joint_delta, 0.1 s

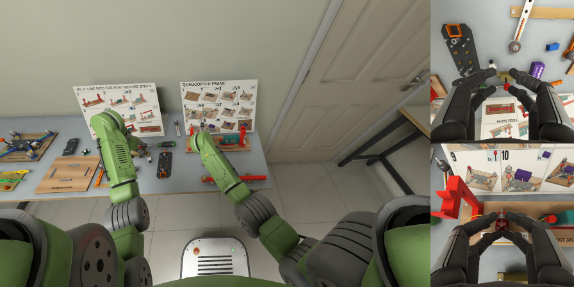R joints -32 -4 58 44 139 76 -79, 621 46 58, 62 3 -79, 4 -100 0, 11, tips 18 -14 145, 18 13 145, -18 7 144, -18 -7 144. L joints 20 -11 67 60 131 133 21, 519 360 116, 18 7 -98, -2 100 7, 21, tips 18 19 147, 18 -18 147, -18 -19 146, -18 19 147. Torso joints 723. Base. Head -2 54. Camera 106 -1 740, 59 -2 -81, -3 -100 0

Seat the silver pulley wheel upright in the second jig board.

R500502498498501500500489t500502499i500495499m500500500r500500500 L500501500499500500500501t500499500i500500500m500500500r500501500 B500500500
